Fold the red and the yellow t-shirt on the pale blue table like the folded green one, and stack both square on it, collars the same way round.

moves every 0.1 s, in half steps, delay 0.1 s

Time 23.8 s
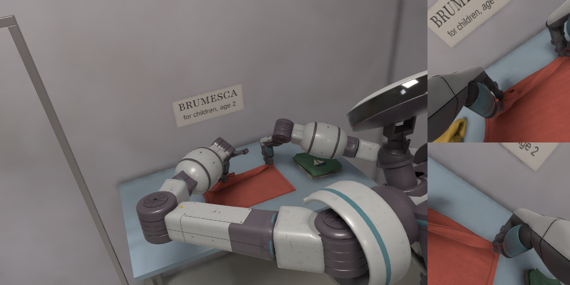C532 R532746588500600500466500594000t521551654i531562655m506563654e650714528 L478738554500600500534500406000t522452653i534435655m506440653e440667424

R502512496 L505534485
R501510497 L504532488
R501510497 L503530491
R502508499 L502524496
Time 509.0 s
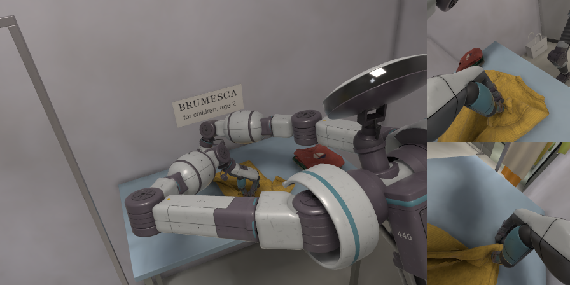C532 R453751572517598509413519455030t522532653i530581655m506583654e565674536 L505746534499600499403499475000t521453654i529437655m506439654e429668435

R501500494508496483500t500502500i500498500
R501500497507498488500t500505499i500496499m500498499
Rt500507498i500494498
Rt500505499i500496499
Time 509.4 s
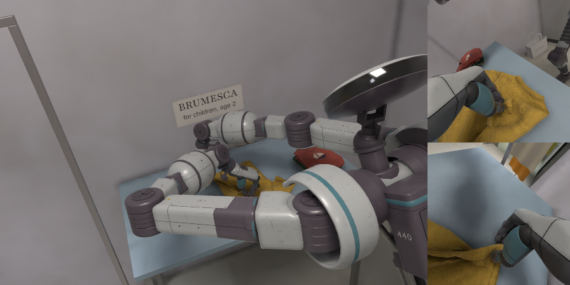C532 R454751572526596514416530455022t522536653i530577654m506581654e559672532 L505746534499600499403499475000t521453654i529437655m506439654e429668435

Rt500501500i500499500m500499500
Rt500497501i500501501
hold
Rt500500501
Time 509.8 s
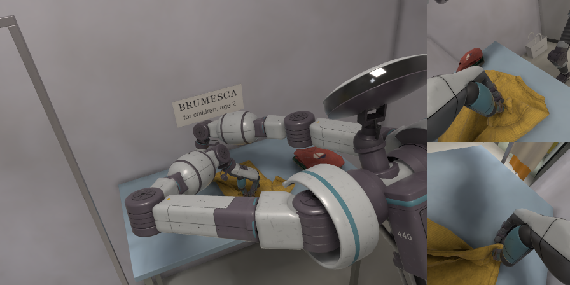C532 R454751572526596514416530455020t522537652i530575654m506580654e559672532 L505746534499600499403499475000t521453654i529437655m506439654e429668435

R503500501501500497500t501510498i500493498m500496499
Rt502522493i500486495m500492498
R503500501502500496500t503529489i500481493m500489497
R503500501503500493500i500486494
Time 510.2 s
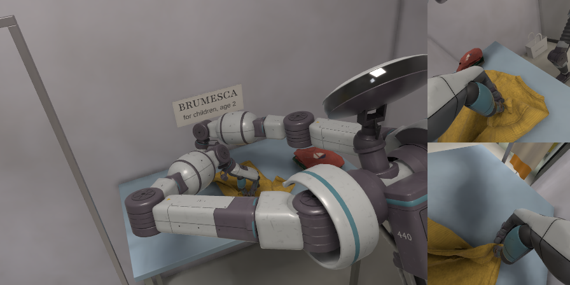C532 R454751572528595515416531455000t522550649i530568652m506573652e559672532 L505746534499600499403499475000t521453654i529437655m506439654e429668435

R503500501503500493500i499486495m500494498
R501500502501500494500t503519492i499485494
R502500503502500496500i499484494m500497499
R502500499504500495500t503520492i499483493m501497499
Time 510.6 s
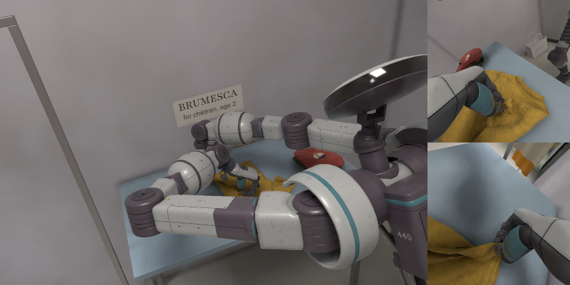C532 R455751572531594516417535456000t522552649i531568653m506568651e556671529 L505746534499600499403499475000t521453654i529437655m506439654e429668435

R503502501504500495500i498482493m501497499
R503502501503500493500t503520492m500496500
R504502502503500493500t503521491m500496499
Ri500481492m500496499
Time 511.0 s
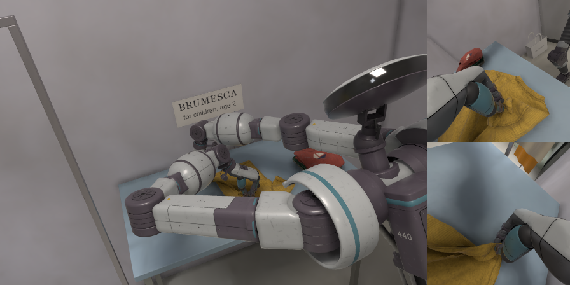C532 R456751573535592519419540457000t521552650i529568653m506566651e553671527 L505746534499600499403499475000t521453654i529437655m506439654e429668435

Rt504522491i500480492m500496499
R500500500502500499500
Rt504523490m500495498
Rt504524490i499480492
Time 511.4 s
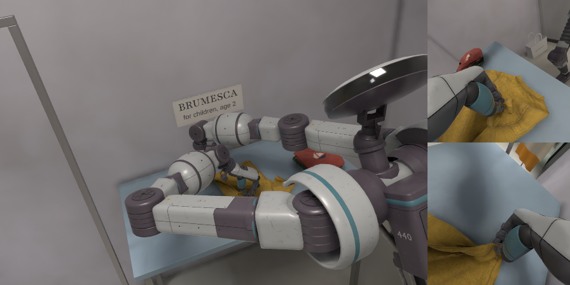C532 R456751573536591520419541457000t521551650i530567654m506566652e553671527 L505746534499600499403499475000t521453654i529437655m506439654e429668435

Ri499479491m501495498
hold
Rt504523490i494482492m501494498
Ri491487494
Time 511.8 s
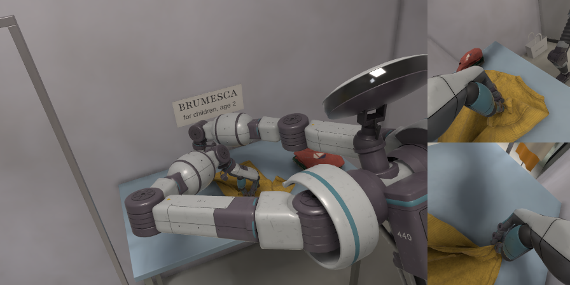C532 R456751573536591520419541457000t522554650i538561653m506566652e553671527 L505746534499600499403499475000t521453654i529437655m506439654e429668435

hold
Rt504523490i491485493m500493497
Ri495482492
hold
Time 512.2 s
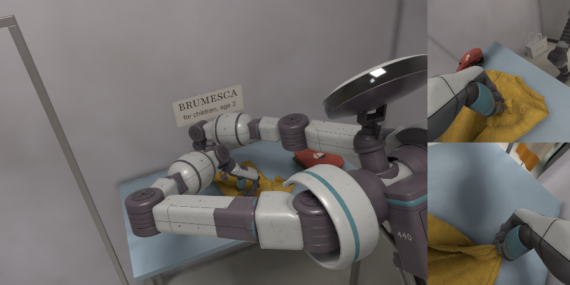C532 R456751573536591520419541457000t516555650i527565654m505568654e553671527 L505746534499600499403499475000t521453654i529437655m506439654e429668435

Rt509523490i502479491m502490496
hold
hold
Ri502479490
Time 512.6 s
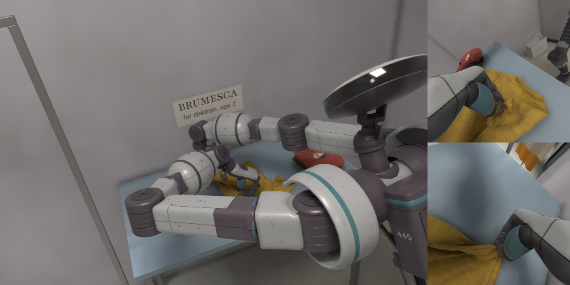C532 R456751573536591520419541457000t516554650i528565654m506569655e553671527 L505746534499600499403499475000t521453654i529437655m506439654e429668435

Rm500488494
hold
hold
Rt508524489
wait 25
R503494501
R503490501498500501500
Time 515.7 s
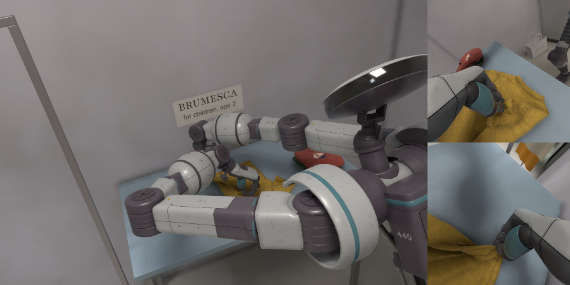C532 R456751573536591520419541457000t516554650i529564654m504569655e553671527 L505746534499600499403499475000t521453654i529437655m506439654e429668435

R503482505498500504500
R506480506496500505500e524484523
R512476511495502510500
R517474515493504514500
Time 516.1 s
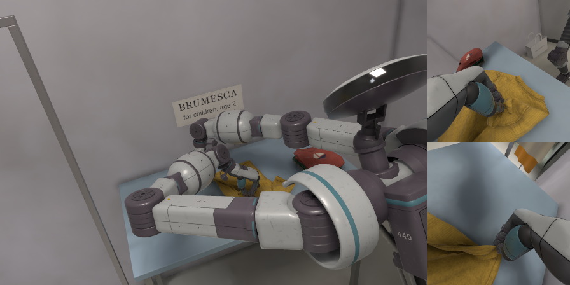C532 R457747573534592518418538456000t516554650i529564654m504569655e559668532 L505746534499600499403499475000t521453654i529437655m506439654e429668435

R525478520490504518500
R526482521489504519500
R529490522490504521500
R529494522488504522500
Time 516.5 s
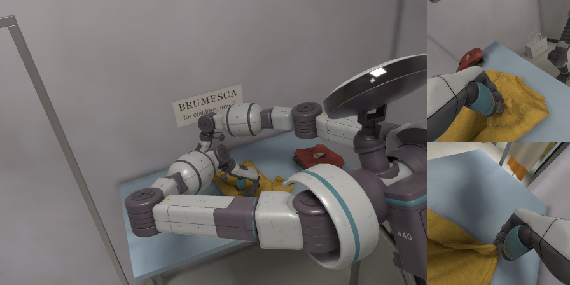C532 R461743577522597511413525457000t516554650i529564654m504568654e573668543 L505746534499600499403499475000t521453654i529437655m506439654e429668435

R530498524488504522500
R528502525489504524500e568522532
R527510523491504523500
R525518520491504520500
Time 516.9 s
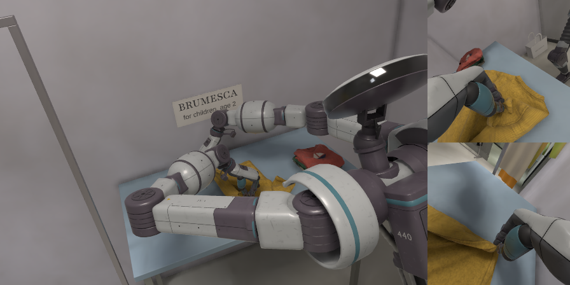C532 R466743581507600504410508458000t516554650i529564654m504568654e587673550 L505746534499600499403499475000t521453654i529437655m506439654e429668435

R519522514493504514500
R513524508494502509500
R505518504
R504516502499500503500
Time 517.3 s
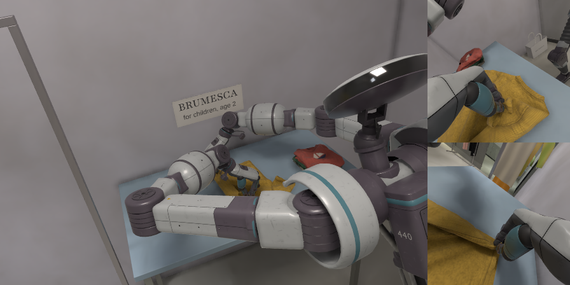C532 R469747584498600499409498459000t516554650i529564654m504568654e593678551 L505746534499600499403499475000t521453654i529437655m506439654e429668435

hold
hold
hold
hold
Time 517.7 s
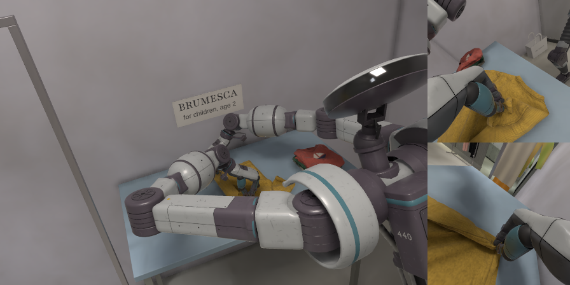C532 R469748584497600499409497459000t516554650i529564654m504568654e593679551 L505746534499600499403499475000t521453654i529437655m506439654e429668435

hold
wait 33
R503500501501500497500m502489495 L503500501502500499500t505463484
R504500502t507515494i500488495m502495497 L504500502502500496500t504474490i500514494m500500498
R504498502501500494500t506495500i501506499m501507499 L506500501501500494500t501499497i501491501m500487500
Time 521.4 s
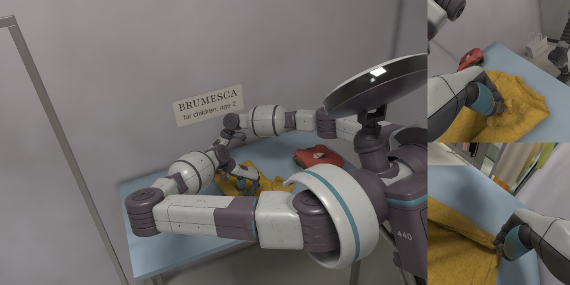C532 R469748584498600500409498459000t516553650i529564654m505568655e593679551 L506746534500600500403500475000t521453654i530436655m506439653e429668434

R506500501503500493500t505479503i501515500m501514500 L504502500501500494500t501519499i500477500m500472501
R506498501503500493500t505476503i500522501m500516500 L504502500501500494500t500524499i499474498m500474501
R507500503501502494500t503478503i500520501m500513501 L503500501t500524501i499478499
R504498502501500494500t501491501i500510501m500506500 L504500502502500496500t500510500i500490499m500493500
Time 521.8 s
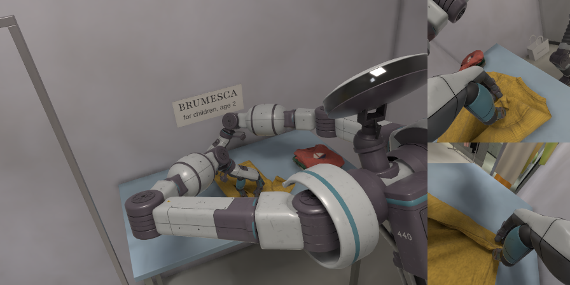C532 R471748585502600501408503460032t521532653i530584655m506585654e592677551 L507746534504600501403504475041t521473653i530411654m506412654e429670434

R504500502503500493500t500498500i500502500m500501500 L506500501501500494500t500502500i500498500
R504500502503500493500 L506502501501500494500
R506500501503500493500 L506500501501500494500
R506498501t500501500 L506500501
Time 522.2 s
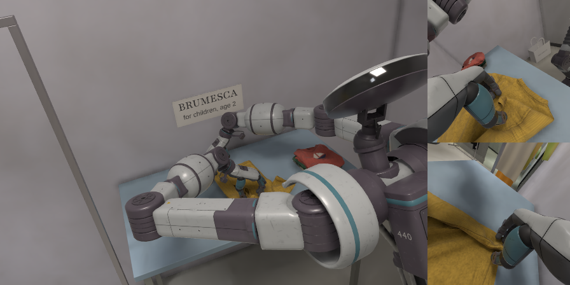C532 R472748585507600503409507460036t521529653i530586655m506586654e591675551 L508747534507600502403508475046t521475653i530409654m506409654e429671433

R507498503502500496500 L506500501501500494500
R507498503503500493500 L506500501
R504500502503500493500 L503502501501500494500
R503500501503500493500 L503502501501500494500
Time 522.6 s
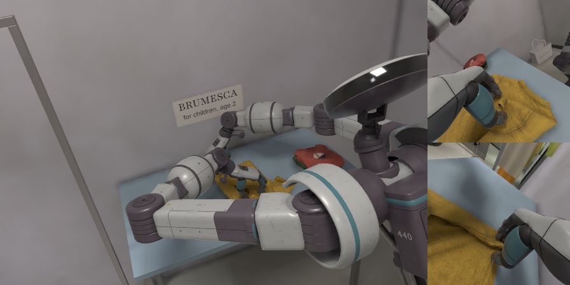C532 R473748586510599505409511460035t522530653i530586655m506586654e590674551 L509746535511599502404511475045t521475653i530409654m506409654e429673433

R507502503 L504502500
R504500502502500496500 L506500501501500497500
hold
hold
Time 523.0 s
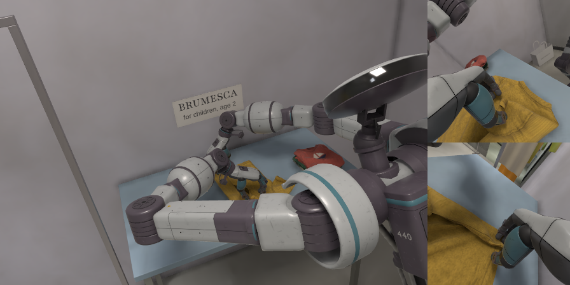C532 R474748586513599506409514460035t522530653i530586655m506586654e590673551 L510747535513599503404513475045t521475653i530409654m506409654e429674432

hold
hold
R506498501 L509496511502498499500
R509496503e512492507 L517494520502496496500
R513494506e513490508 L524496525501494494500e507502522
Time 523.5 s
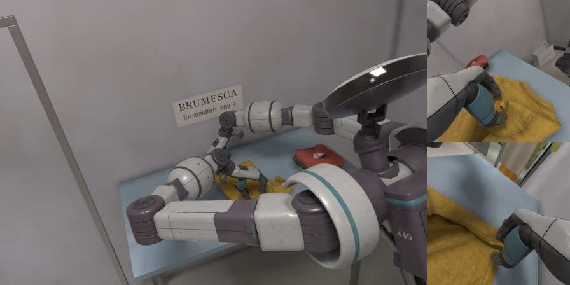C532 R475748587513599506409515460035t522530653i530586655m506586654e591673552 L512746537514599504404515474045t521475653i530409654m506409654e429675433

R513492506498500501500 L524500525
R512490504 L525498527501498497500
R512490504499500503500 L526500526
R512488504499500503500 L525502524
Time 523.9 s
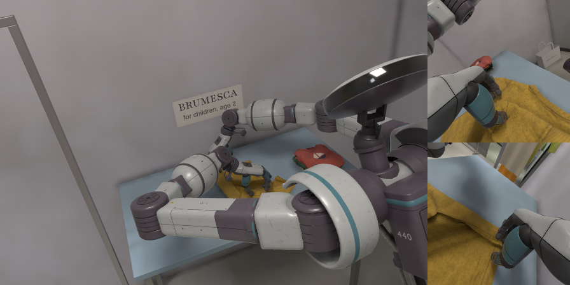C532 R477746587512599506409513460035t522530653i530586655m506586654e594672553 L517746542516599504405517472045t521475653i530409654m506409654e432675439

R513484506498500504500 L527504523
R513482506 L527506523e512500530
R512482504 L526506521
R506488501498500501500 L516502514
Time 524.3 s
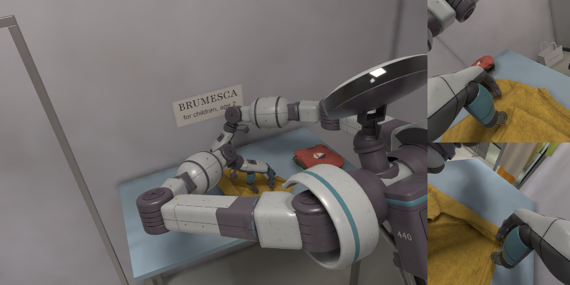C532 R480743589510599505409512460035t522530653i530586655m506586654e598671555 L522747547516599504405517472045t521475653i530409654m506409654e434676445

hold
R500500500 L500500500
hold
hold
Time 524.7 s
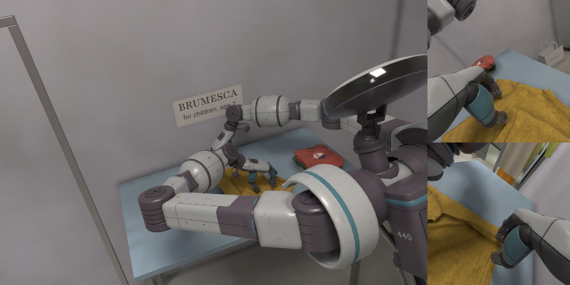C532 R480742588510599504409511460035t522530653i530586655m506586654e599671555 L523747547516599504405517472045t521475653i530409654m506409654e435676446

hold
R510498505499500503500t500499500i500501500m500502500 L505490504499496503500
R523496509t500495500i500504500m500505500 L511480510499492506500
R540494514499500506500t500492500i500508500m500508500 L523468516498486511500
R551494517497500507500t500489500i500510500m500510500e557500515 L535466520494480513500
